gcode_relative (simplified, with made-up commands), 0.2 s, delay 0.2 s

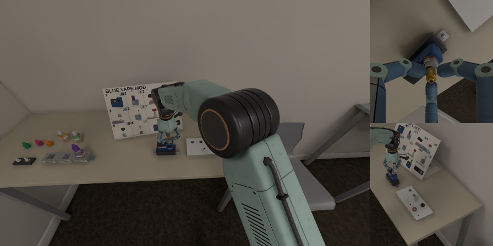R 509 268 961, -1 -1 -100, -96 -27 1, 20, tips 0 -18 133, 15 9 133, -16 9 132. Camera 57 207 1498, 73 -3 -69, -4 -100 0

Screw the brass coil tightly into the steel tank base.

G91 G1 X0.0 Y0.0 Z0.0 A0.0 B0.0 C-8.0 S11.2
M100 (thumb) 0.0 -2.8 0.1
M100 (index) 2.4 1.3 1.2
M100 (middle) 2.7 -2.4 0.1
